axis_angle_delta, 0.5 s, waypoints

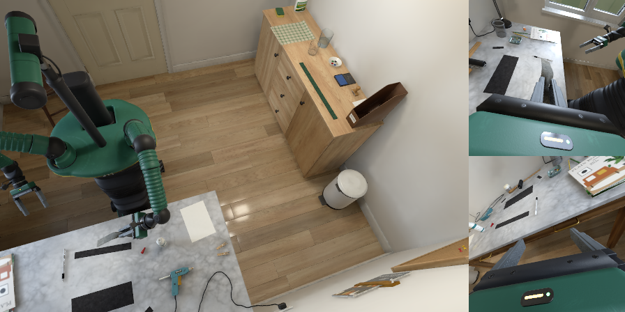R 231 -424 105, 80 18 -57, 1 -96 -29, 110. L 551 36 293, -9 -79 -61, -99 11 0, 14. Base. Camera 930 363 1617, -41 21 -89, 32 95 7

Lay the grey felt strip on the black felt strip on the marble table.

right position: 0.0 0.0 0.0; rotation: -0.68 -0.70 0.21 0.1
left position: -0.2 -4.7 -5.1; rotation: 0.32 -0.19 0.93 2.5; gripper: 1.4
base: 0.0 0.0 0.0
